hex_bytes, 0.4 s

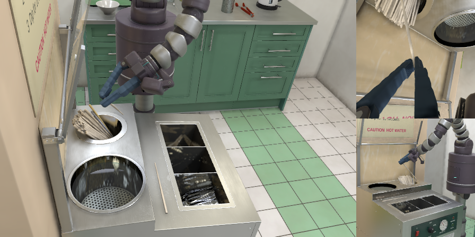R -188 618 876, -75 53 -40, 64 41 -65, 5. Camera 1153, 5 60 80, 100 -9 0

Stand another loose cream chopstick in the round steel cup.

78B55188495D77BB40FFF
